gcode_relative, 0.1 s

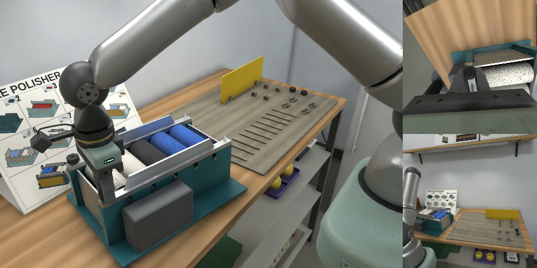R 496 375 970, 0 0 -100, 96 -28 0, 25. Base. Camera 36 661 1408, 53 -68 -52, -79 -61 0

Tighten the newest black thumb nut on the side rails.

G91 G1 X0.1 Y-0.4 Z0.0 A0.2 B-0.2 C-11.1 S0.3
